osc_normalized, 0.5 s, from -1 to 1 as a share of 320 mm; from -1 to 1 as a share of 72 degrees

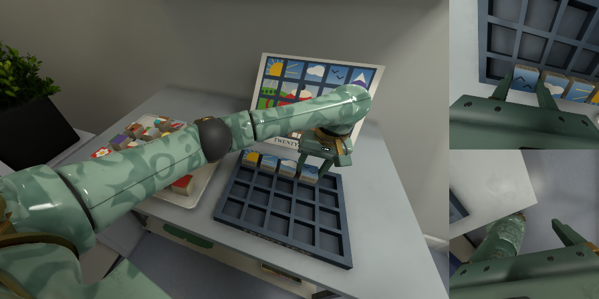R 350 -291 79, 0 0 -100, 0 -100 0, 110. L 590 -16 51, -1 0 -100, -17 98 0, 49. Base. Head 30 45. Camera 193 41 449, 61 35 -71, 50 -87 0

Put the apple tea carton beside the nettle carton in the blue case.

[0.000, 0.000, 0.000, 0.000, 0.000, 0.000, -1.00, -0.064, 0.160, 0.134, 0.000, 0.000, 0.000, -0.23, 0.000, 0.000, 0.000, 0.000, 0.000]
